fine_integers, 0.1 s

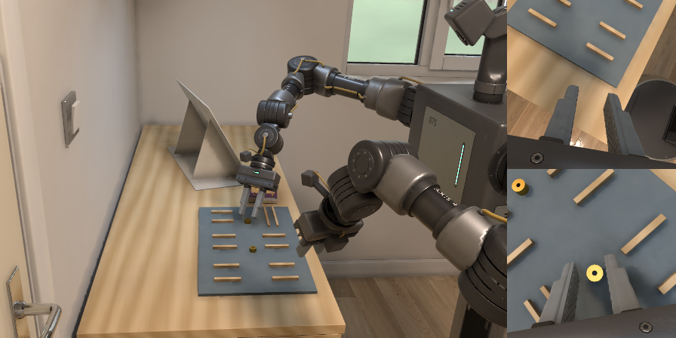R 540 -214 860, 32 48 -82, 83 -55 0, 28. L 482 180 976, 14 -55 -82, -97 -26 1, 28. Base. Camera 747 1015 1483, -16 -91 -37, -99 16 4
53987,-21415,86039,-24286,-13012,-7642,2776,48196,17963,97613,21337,-16394,6621,2758,0,0,0

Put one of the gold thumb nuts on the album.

54076,-21486,84621,-24279,-13013,-7645,2776,48207,17925,97608,21319,-16417,6615,2759,-14,0,4
